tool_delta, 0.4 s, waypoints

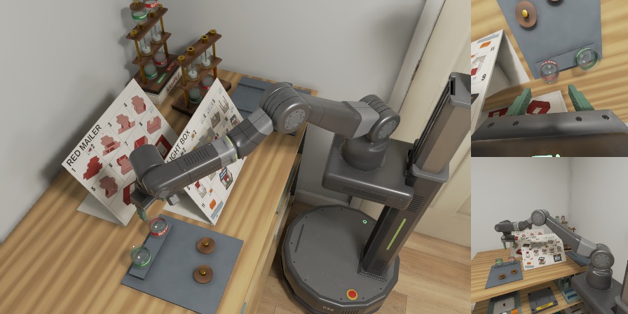R -246 991 659, -11 99 8, -56 1 -83, 72. Base. Camera 1165, 0 76 65, 100 0 0

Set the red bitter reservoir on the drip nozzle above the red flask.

R513501596500500500500 B500500500
